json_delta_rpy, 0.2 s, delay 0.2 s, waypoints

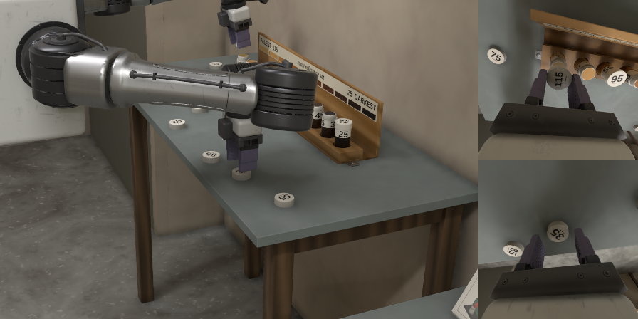R 413 -129 861, 0 0 -100, 1 -100 0, 53. L 651 458 944, 19 0 -98, 2 -100 0, 38. Base. Camera -158 -1482 1518, 35 84 -41, 92 -38 1

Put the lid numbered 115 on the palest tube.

{"right": {"position": {"x": 0.0, "y": 0.0, "z": -16.0}}, "left": {"position": {"x": 0.0, "y": 0.0, "z": -20.0}, "grip": 0.32}}
